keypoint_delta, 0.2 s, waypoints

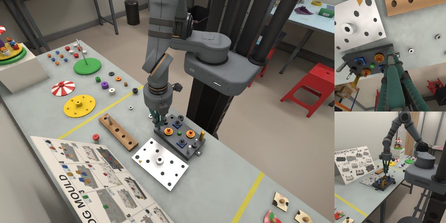R -17 580 408, 1 100 0, -98 0 22, 14. Base. Camera 657, 3 78 63, 100 -3 0

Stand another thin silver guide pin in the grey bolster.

R501500500503501499493500501 B500500500
